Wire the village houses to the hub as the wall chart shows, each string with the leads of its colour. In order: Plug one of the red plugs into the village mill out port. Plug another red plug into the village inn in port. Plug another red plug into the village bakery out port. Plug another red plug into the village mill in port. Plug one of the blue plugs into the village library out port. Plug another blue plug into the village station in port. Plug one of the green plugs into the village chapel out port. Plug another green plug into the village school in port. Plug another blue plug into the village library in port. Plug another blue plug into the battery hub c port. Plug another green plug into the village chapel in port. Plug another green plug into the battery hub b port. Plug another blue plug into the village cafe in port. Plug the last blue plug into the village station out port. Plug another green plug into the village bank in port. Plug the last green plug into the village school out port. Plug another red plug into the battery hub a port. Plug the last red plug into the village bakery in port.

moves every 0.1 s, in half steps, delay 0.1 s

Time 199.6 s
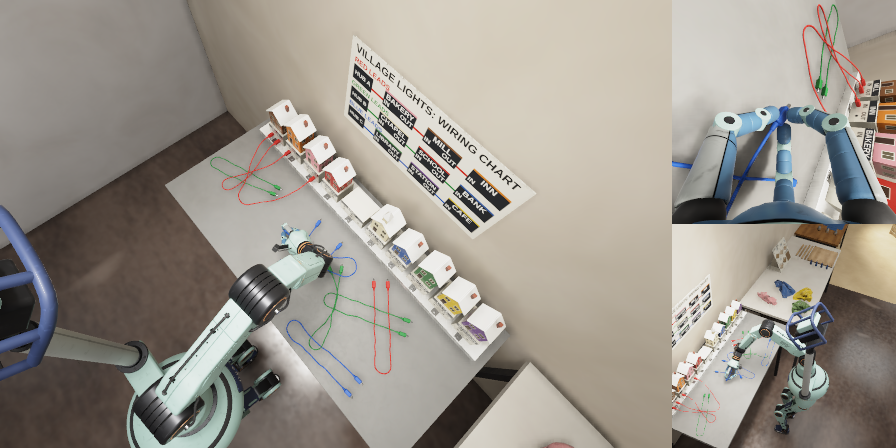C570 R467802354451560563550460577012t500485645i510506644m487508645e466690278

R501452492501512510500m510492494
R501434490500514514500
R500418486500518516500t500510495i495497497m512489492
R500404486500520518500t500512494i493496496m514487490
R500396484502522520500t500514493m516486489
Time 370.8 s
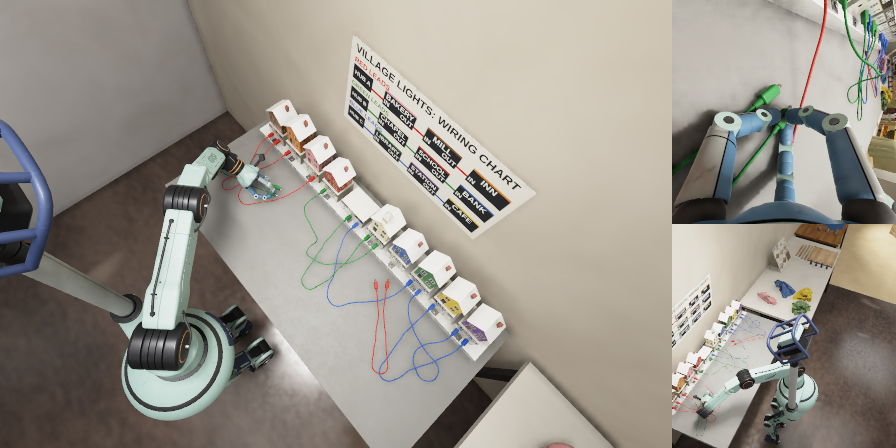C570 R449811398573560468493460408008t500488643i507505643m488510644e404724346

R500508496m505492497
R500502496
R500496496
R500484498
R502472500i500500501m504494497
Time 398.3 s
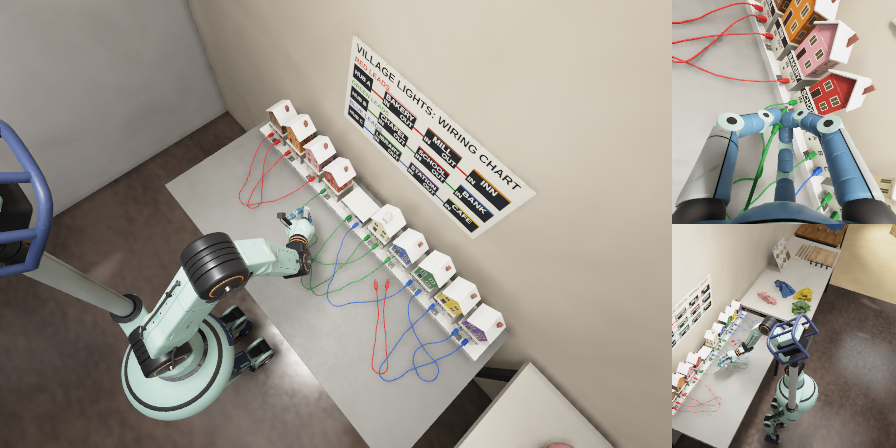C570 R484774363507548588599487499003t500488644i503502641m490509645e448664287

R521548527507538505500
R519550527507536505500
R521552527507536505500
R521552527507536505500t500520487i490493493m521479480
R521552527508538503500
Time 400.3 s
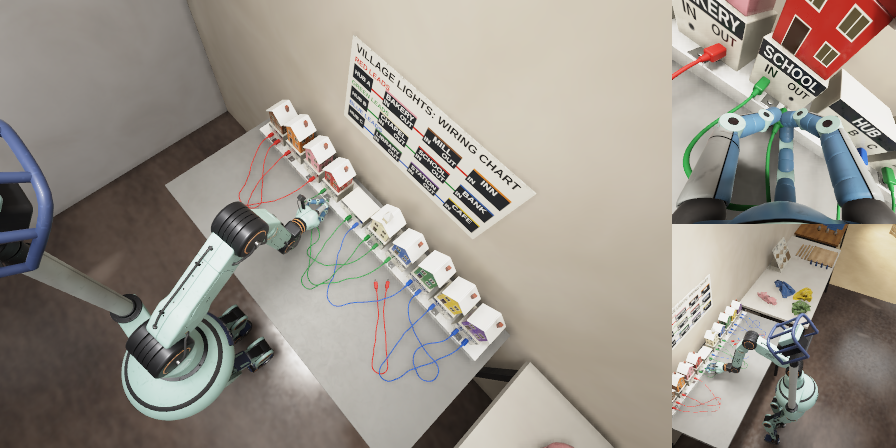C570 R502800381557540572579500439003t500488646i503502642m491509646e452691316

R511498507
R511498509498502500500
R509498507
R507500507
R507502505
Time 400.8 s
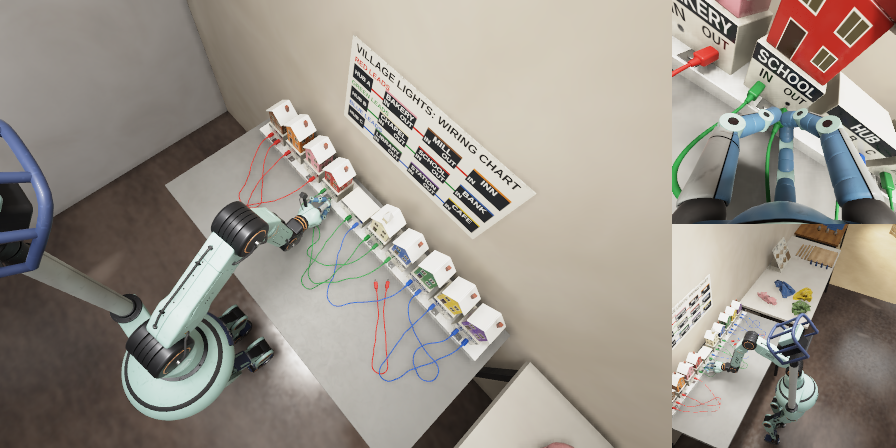C570 R504800383558540571578499437003t500488646i503502642m491509646e452691316

R507500507
R507500507
R507502507t500516492i489493492m520485486
R507504507t500518490i486492490m522484483
R509504509t500520489i484491488m525482481
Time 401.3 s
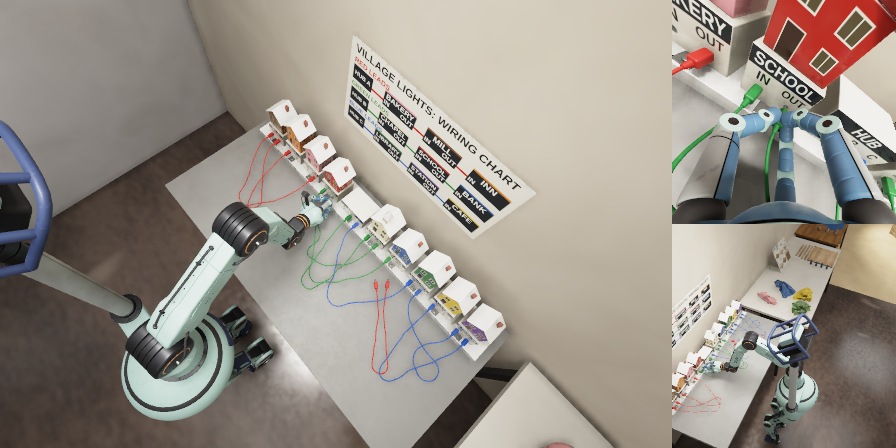C570 R506800385558540571578499437003t500488646i503502642m490509646e452692316

R511504511t500521487i483490486m526481479
R513502512
R512504514t500520488i484490487
R512504514
R511504511
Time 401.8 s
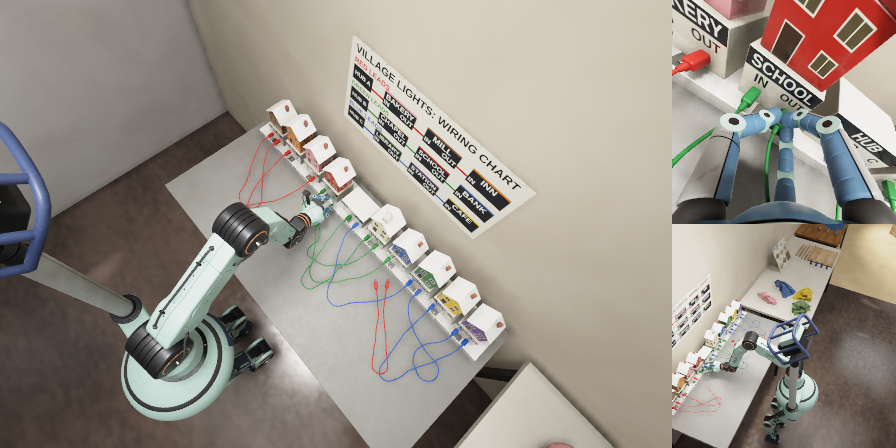C570 R507800386558540571578499437003t500489645i502502641m490509646e452693316

hold
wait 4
Rt500517490i487492490m523483483
R505506507t500505496i499499498m510491492
R503506504t500491500i514507504m494500499
R502504502t500487501i519510505m488503500
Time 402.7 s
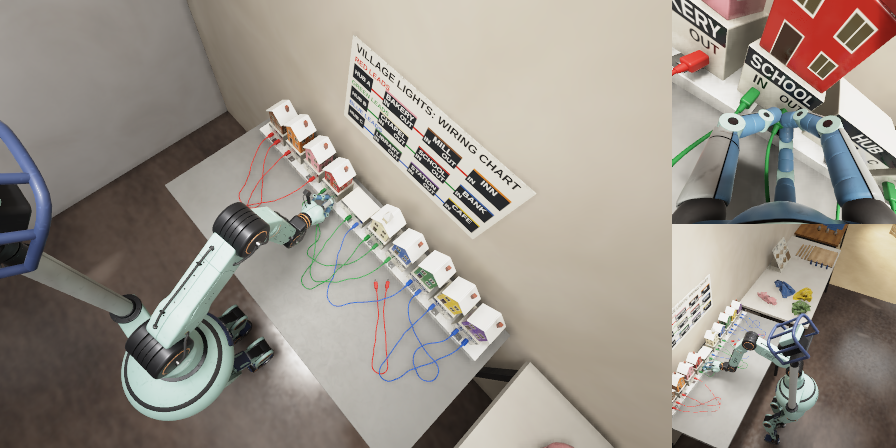C570 R507800386558540571578499437004t500488645i503502641m490509646e452693316

R500496496t500486502i521512506m486504501
R497488490i511507503
R496478481t500497501m496502501
R499472472500498500500t500501500
R509472457496492500500i500499500m501500500
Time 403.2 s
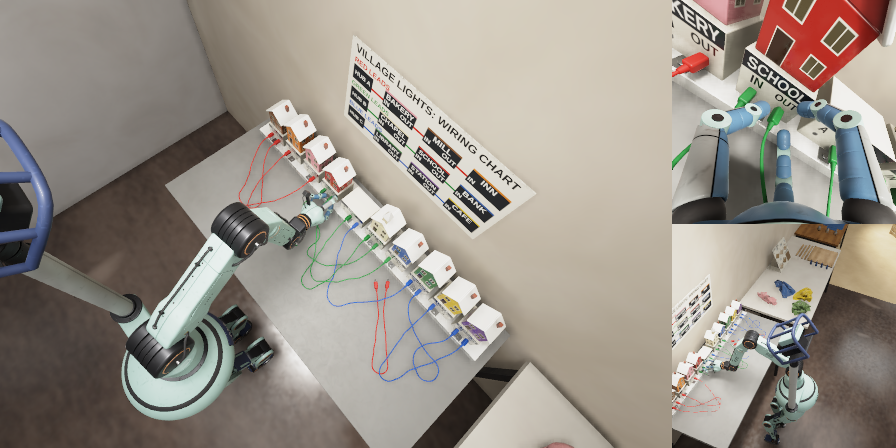C570 R507797383558540571578499438036t500473647i522513647m477513647e452690315

R520474440494484497500
R532478423490478497500
R541482412488474497500
R546482407487470494500
R546484407487470492500
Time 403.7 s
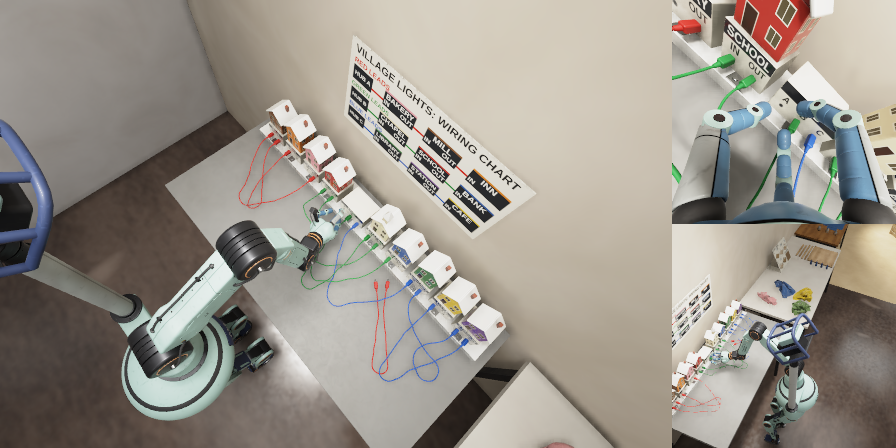C570 R514791364545544577588492453035t500475647i522512647m478513646e458681300

R546490407487470492500
R546494405487470492500
R548496405489470493500
R548498405489470491500
R546500405489470491500
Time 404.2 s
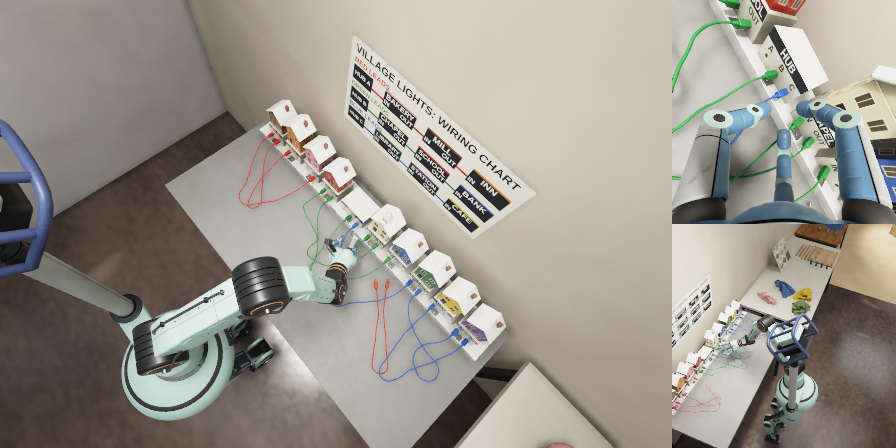C570 R526788339527550582596481480035t500475647i522512647m478513646e468679280

R544500405489470491500
R544500407489470489500
R546502407491470489500
R546504407492470487500
R544506409492470487500
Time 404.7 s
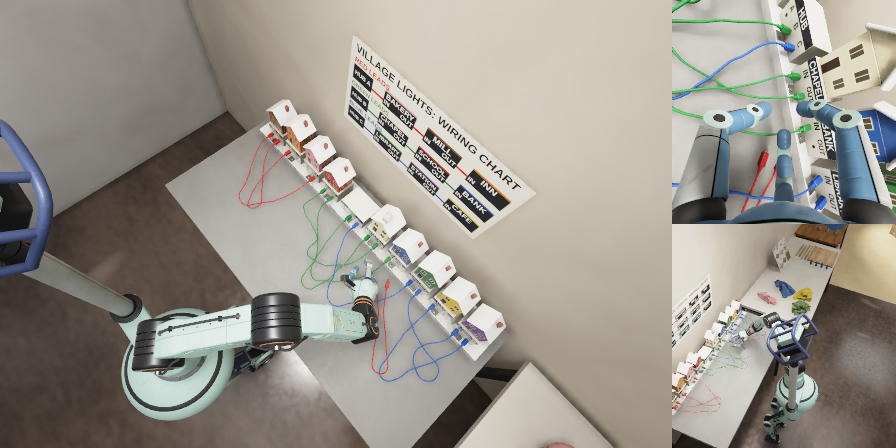C570 R538789313509556583595470510035t500475647i522512647m478513646e476684264

R543506411494470487500
R543508415493472489500
R536516434495478489500
R525524461497484492500
R512522485499490496500
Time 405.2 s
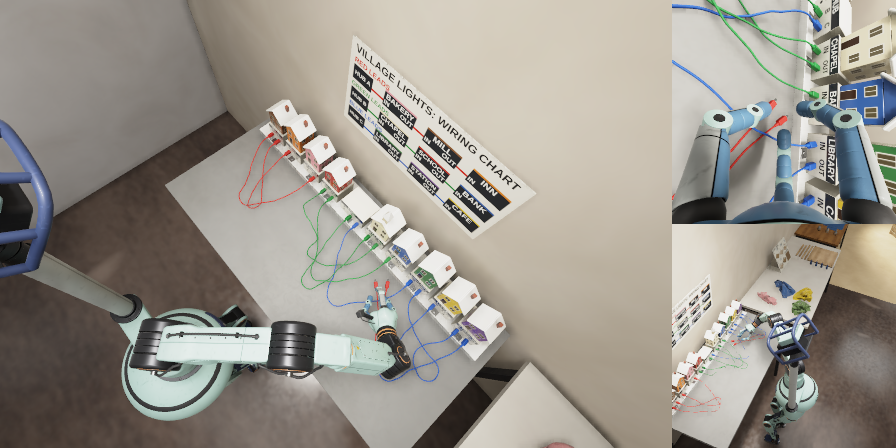C570 R549792291495560580586461534035t500475647i522512647m478513646e484697251

R504516500
R501512506
R501508506
hold
R500502502
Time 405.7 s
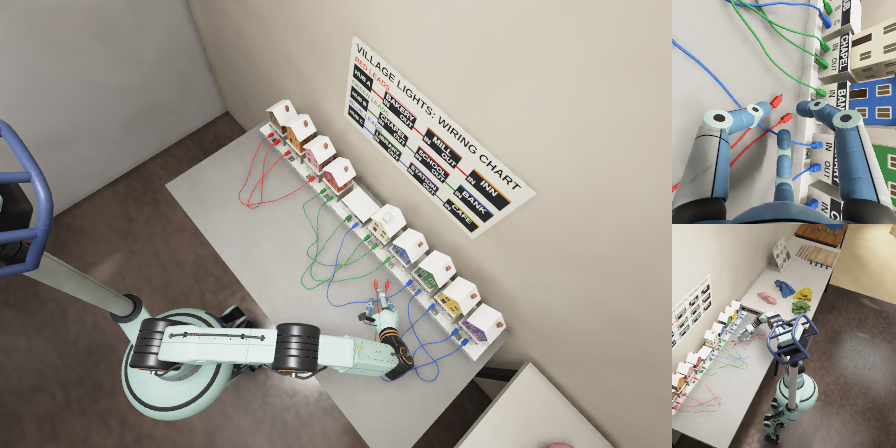C570 R550796291493560579584460537035t500475647i522512647m478513646e486702250

hold
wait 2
R504502519t500502499i498499499m502499499
R507504537t500505499i493497498m506496498
R508506545500502498500t500501500i498500500m501499500
R507510543500504498500t500503499i495498499m504498499
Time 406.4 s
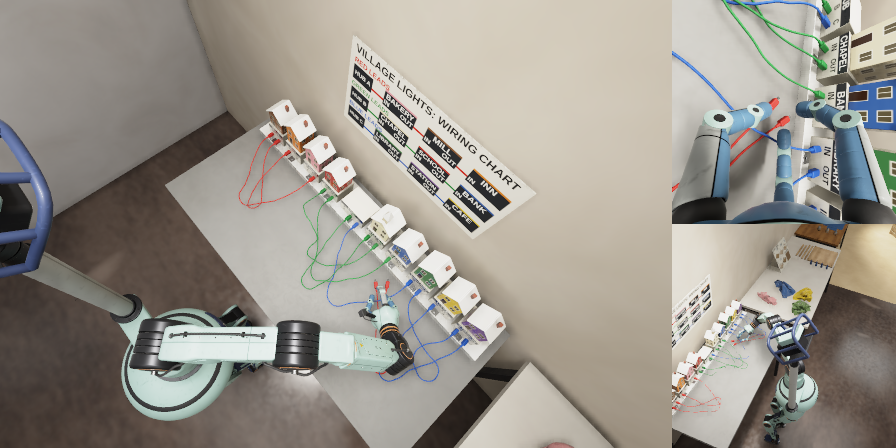C570 R550796295493560579584460537031t500477646i520511646m479512646e487703252

R504526535t500500501i501500501m499501501
R501544522t500503499i496498499m504498499
R501554512t500499500i500500501m500500501
R499552506t500503498i495497498m505497498
R500540502t500500501i501500500m499500500
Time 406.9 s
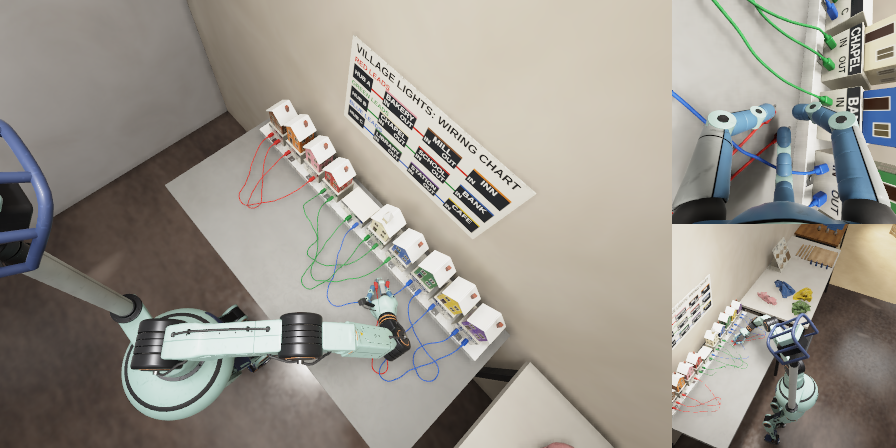C570 R551805303495560580584460536024t500480646i516510646m483510645e488709256

R500526502t500503499i496498498m504498498
R500514502t500497501i502501501m498501501
R500510502t500501500i497498499m502498500
Rt500502499i494496497m505496498
R502510500t500501500i494497498m504496498
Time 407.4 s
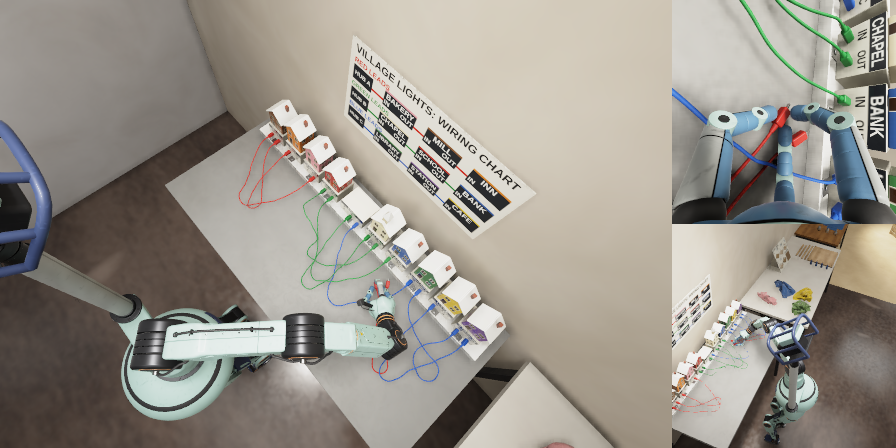C570 R551811303495560580584460536019t500483644i515509645m486510645e490714257

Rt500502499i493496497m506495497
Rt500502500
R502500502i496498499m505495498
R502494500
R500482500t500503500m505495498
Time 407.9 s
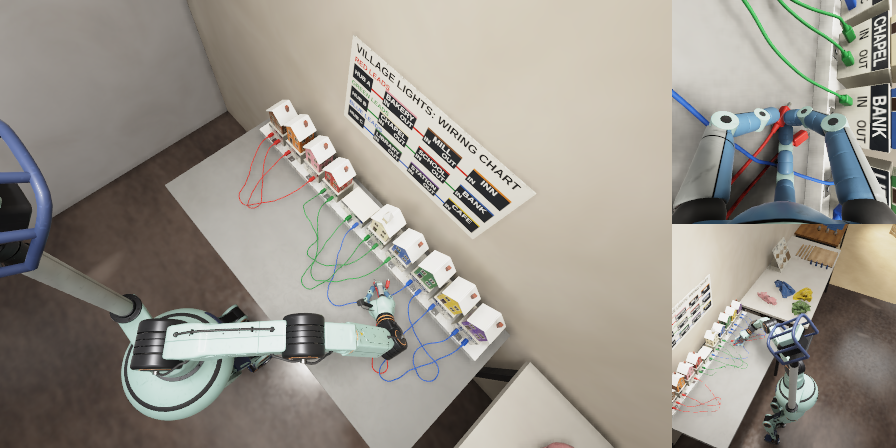C570 R551811303495560580584460536008t500485643i507504642m490509644e490714257

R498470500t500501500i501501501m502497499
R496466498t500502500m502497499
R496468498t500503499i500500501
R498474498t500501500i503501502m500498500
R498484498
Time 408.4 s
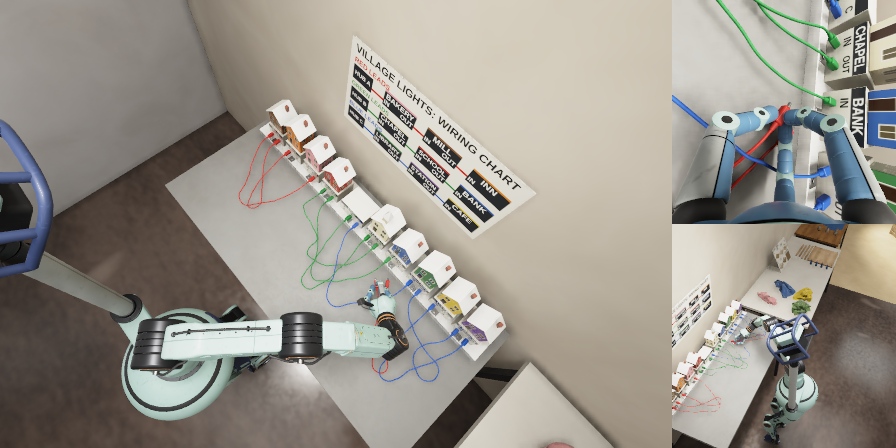C570 R551804303496560580584460535009t500484645i507504643m490508644e488708257

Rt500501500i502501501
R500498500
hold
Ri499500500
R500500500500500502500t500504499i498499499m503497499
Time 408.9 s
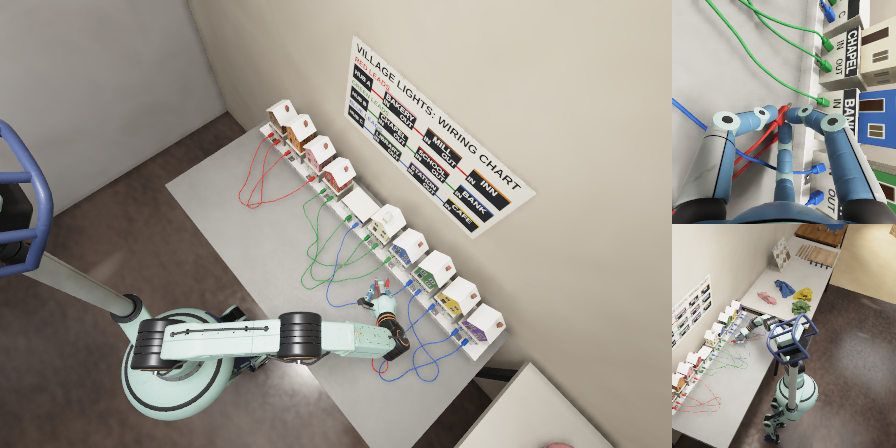C570 R550802303495560580584460536011t500483646i509505644m489508645e488706257

R498494500501504504500t500507497i494497497m507495496
R498484500503508506500t500508497i492496496m509493495
R496472498505514509500t500508496i493496496
R495462495506518513500t500509496i494496497m510491494
R493452495508522517500t500511495i493496496m513490492
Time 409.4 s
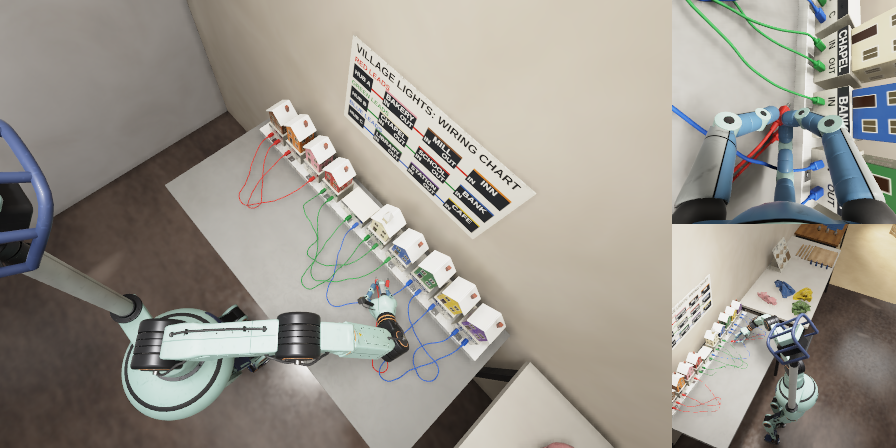C570 R550798303497558581588463529006t500485645i504503642m491508645e486703256

R493444495510526519500t500513493i491495494m515488489
R491438495511528522500
R491432495513528522500
R491428495514526520500i492496495m515487489
R489422495516528520500
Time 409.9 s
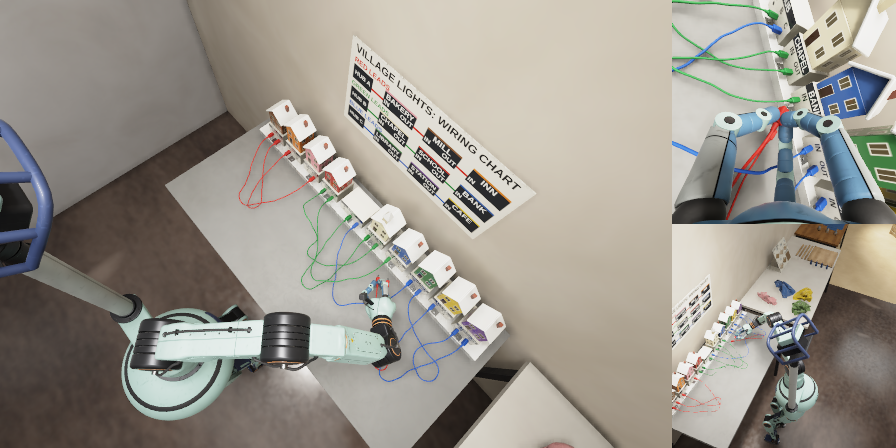C570 R548783302508551586598479504004t500486645i503502642m491508645e480690255

R489418495516528518500
R489414493516526518500
R487410492516526516500
R487404492518526514500m514486489
R485400494519524510500
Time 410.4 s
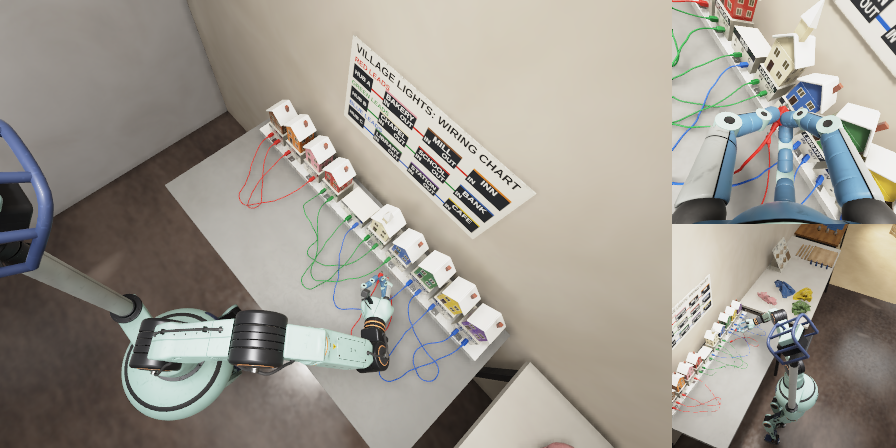C570 R546759300523541588597497476004t500486645i503502642m491508645e468673254

R487400494517522508500
R487396492518520504500
R487398492518518502500
R487396492516516498500
R487396494515514496500i493497496m514485489
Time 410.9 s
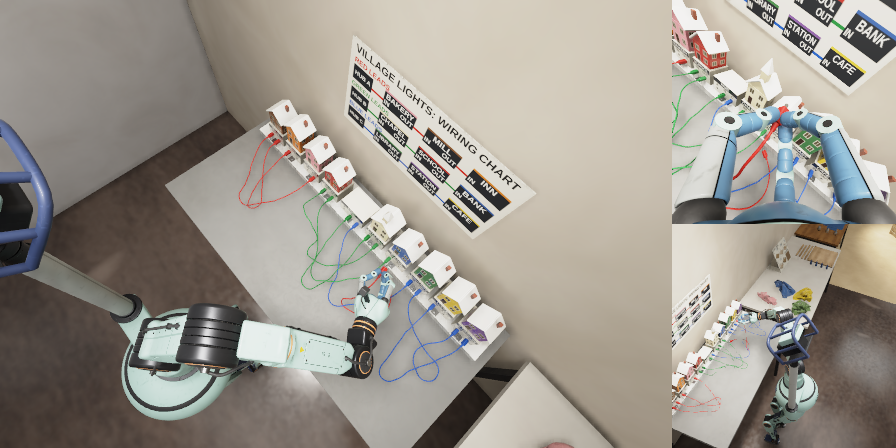C570 R543731298540529587590509456004t500486645i503502642m491507645e451658255

R485396494515510494500
R487398492513510492500
R487398492511508489500
R487396494512508487500t499513493m514485488
R487398494510506485500t499513493i494497496m514484488
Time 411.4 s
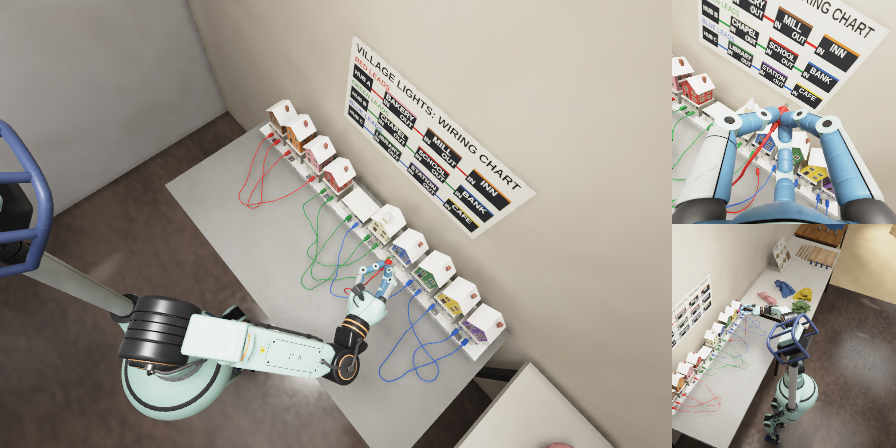C570 R539702296550515585585510448004t500486645i503502642m491507645e433649256

R487398492508504483500t499513493
R489396493508504483500t499513493
R489396493506504481500
R487396492505504478500
R487398492505502478500t499513493i495498497m515484487
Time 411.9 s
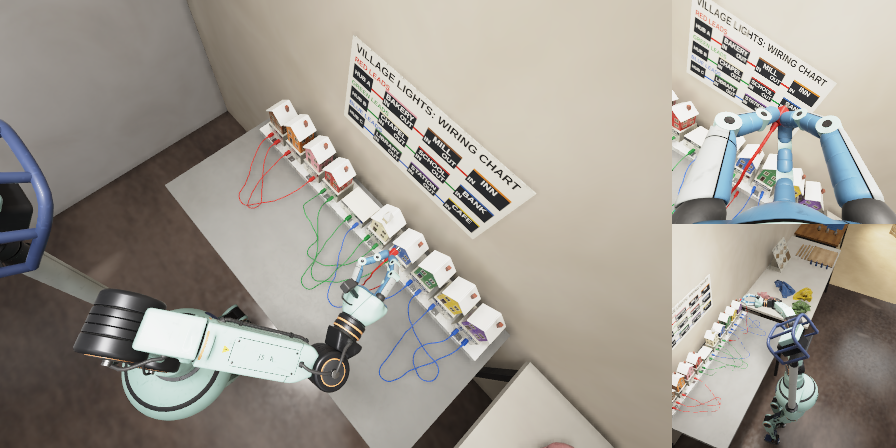C570 R536673294555501583583501445004t500486645i503502642m491507645e420644258

R489396493503502478500
R489396495501500476500t499515492i494497496m516483486
R487396494499500474500t499514493i495498497m515484487
R489396493499502474500t499515492i494498496m516483485
R489396493499502474500t499514493i496499498m515483487
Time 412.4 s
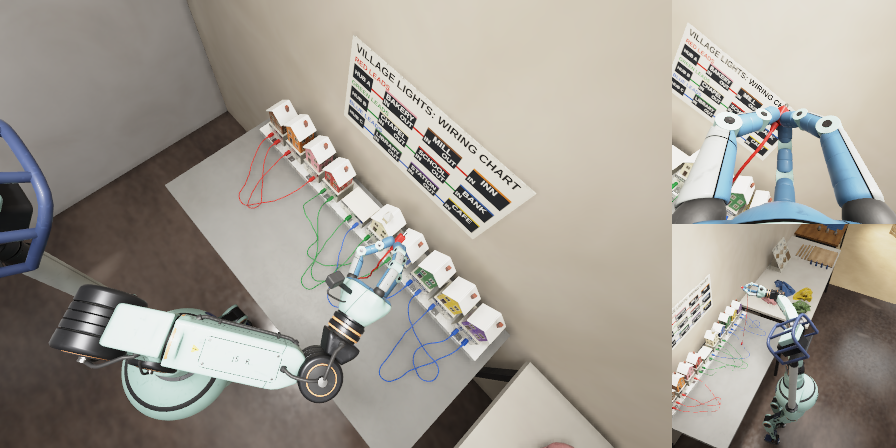C570 R533644292555488583581483444004t500486645i503502642m491507645e413643259

R489398493497500473500t499514493
R487404492495500475500t499516491i493497496m517482484
R485418492495500477500t499515492i495498497m516483486
R480446496498500484500t499514492i496499498m515483486
R478476495499500492500t499514493m515483487
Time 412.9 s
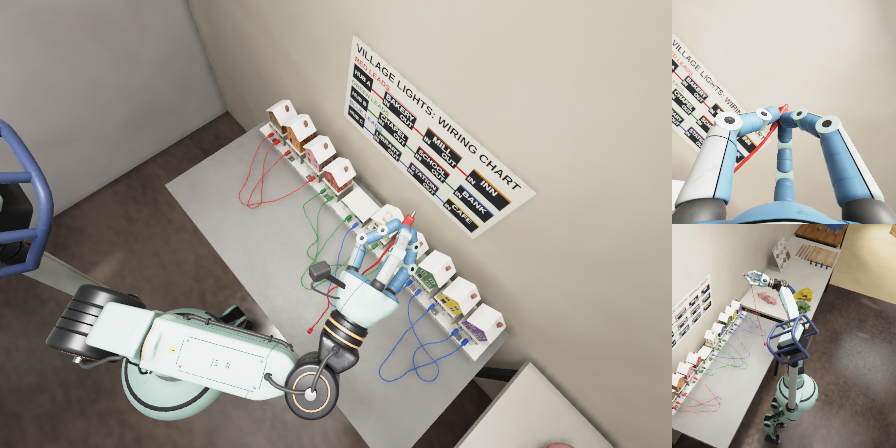C570 R530618290551479583575463444003t500486645i503502642m491507644e413643259

R486494498t499514492
R496498500t499514492i497500498
Rt499515492i497500499m515483486
Rt499515492
hold
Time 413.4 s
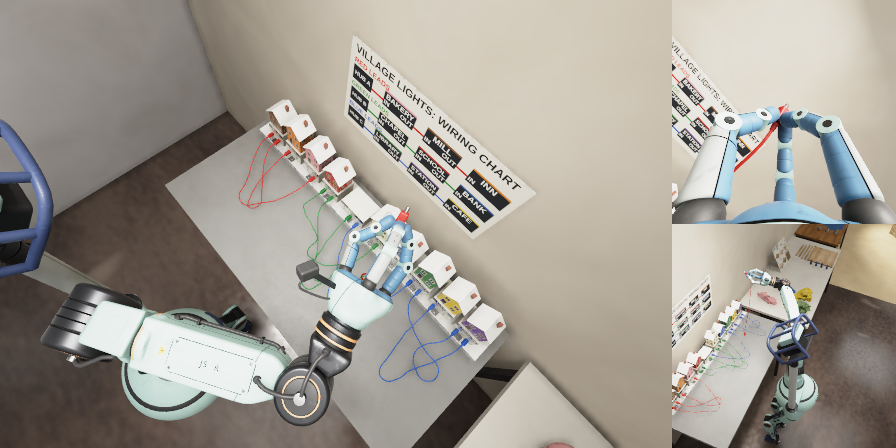C570 R527614289551477583573460445004t500486645i503502642m491507644e411643259

hold
hold
hold
hold
Rt499515492i498500499m515482486
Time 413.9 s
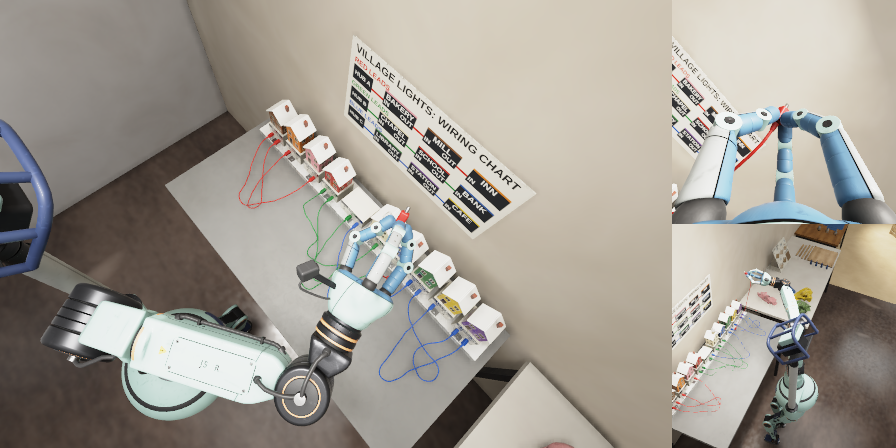C570 R527614289551477583573460445004t500486645i503502642m491507644e411643259

Rt499515492
Rt499515492
Rt499515492
Rt499515492i499500500m516482485
Rt499515492
